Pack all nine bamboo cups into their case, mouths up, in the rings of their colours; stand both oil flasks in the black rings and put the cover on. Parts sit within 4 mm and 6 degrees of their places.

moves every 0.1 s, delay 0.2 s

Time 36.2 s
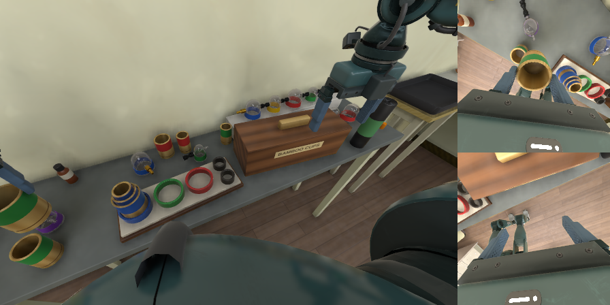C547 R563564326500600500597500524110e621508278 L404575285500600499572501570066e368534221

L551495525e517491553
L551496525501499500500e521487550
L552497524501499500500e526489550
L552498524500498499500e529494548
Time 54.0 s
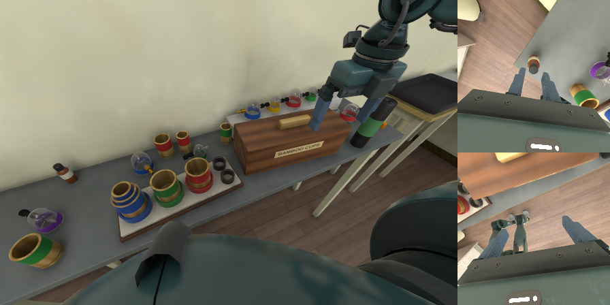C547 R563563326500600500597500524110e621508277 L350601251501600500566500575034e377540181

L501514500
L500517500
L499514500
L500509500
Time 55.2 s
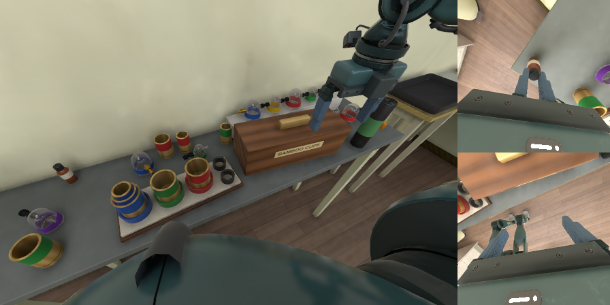C547 R563563326500600500597500524110e621508277 L350608251501600500566500575020e376539182

L500483500
L500470500e502504498
L501458500
L504452502
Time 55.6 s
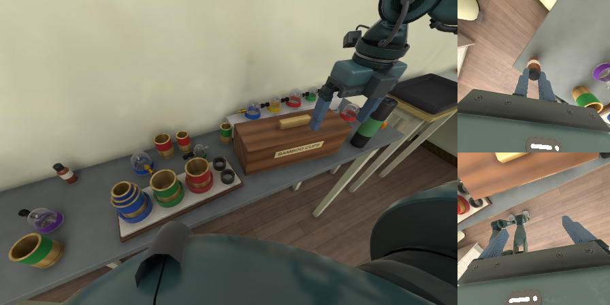C547 R563563326500600500597500524110e621508277 L350603251501600500566500575020e376539181

L509451505
L521460513
L534471521
L542481526
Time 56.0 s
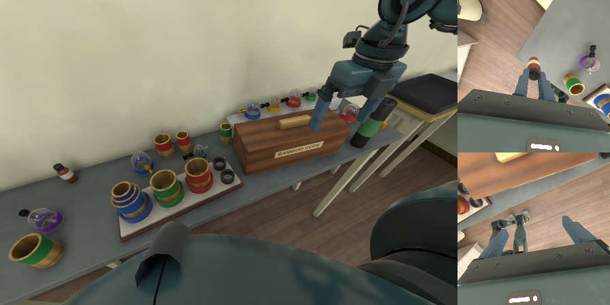C547 R563563326500600500597500524110e621508278 L353583253501600500566500575020e376540181

L546487528
L547493529
L547496529
L547497528
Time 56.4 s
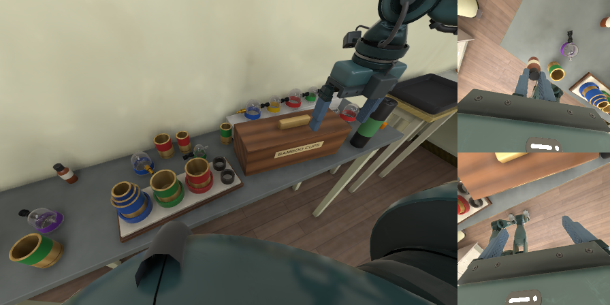C547 R563563326500600500597500524110e621508277 L371575264500600499566500575020e373538189

L548497529
L548498529501500500500
L547498529e497491543
L547498529e500489548
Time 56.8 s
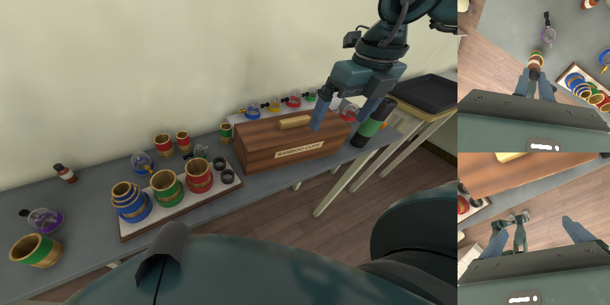C547 R563563326500600500597500524110e621508277 L392574276500600499566501575020e369537204

L547497529e503489550
L547498528
L547497528
L547497528
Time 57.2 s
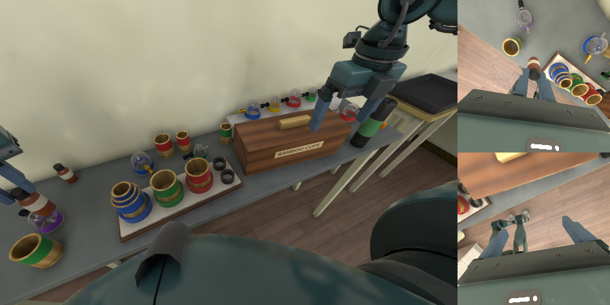C547 R563563326500600500597500524110e621508277 L412573288500600499566501575020e369533225

L547497529
L547498529e524490549
L547498528
L547497528
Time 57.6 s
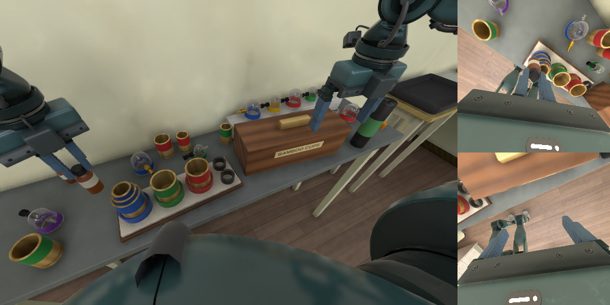C547 R563563326500600500597500524110e621508277 L432572300500600499566501575020e375530248

L547497528
L547498529
L547498529
L547497528
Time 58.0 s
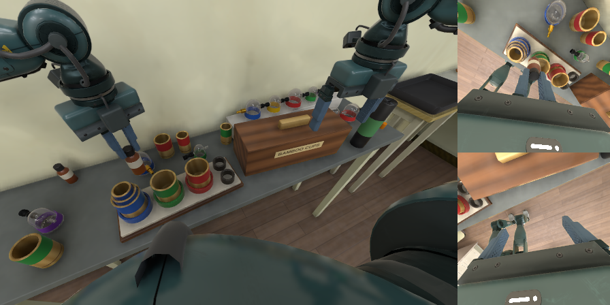C547 R563563326500600500597500524110e621508277 L452571312500600499566501575020e389526267

L547498528
L547499529e547494525
L546501529
L545505528
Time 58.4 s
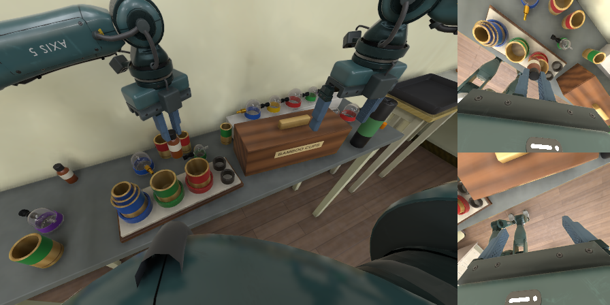C547 R563563326500600500597500524110e621508277 L473571324500600499566501575020e408525282

L543512527500501499500
L533523521
L520533514
L509538507501500500500
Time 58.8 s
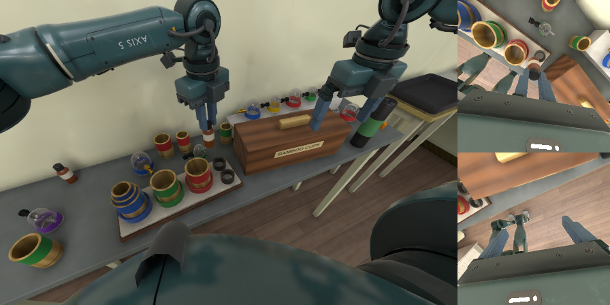C547 R563563326500600500597500524110e620508277 L492574336500600499566501575020e429525291

L502536502501500500504
L499528500
L498518500
L499508500
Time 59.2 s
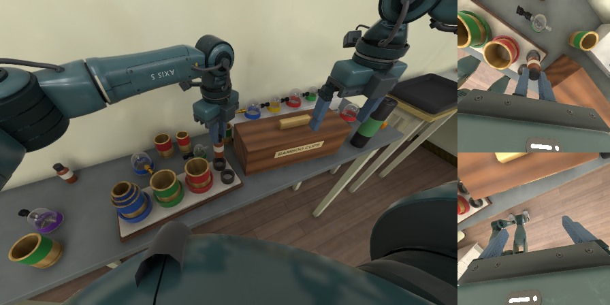C547 R563563326500600500597500524110e621508277 L496590338500600500566500575020e436532293

hold
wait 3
L500504500
L501510499
L501515499
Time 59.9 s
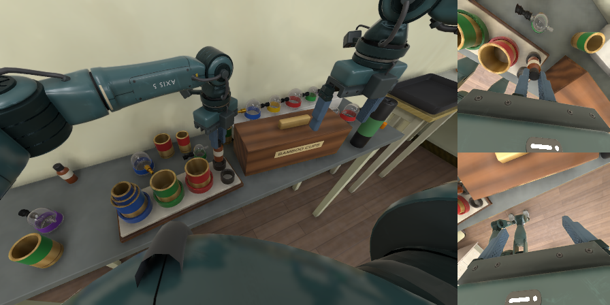C547 R563563326500600500597500524110e621508277 L495593338500600500566500575020e435535293

L500516500
L500514500
L500511500
L500506500
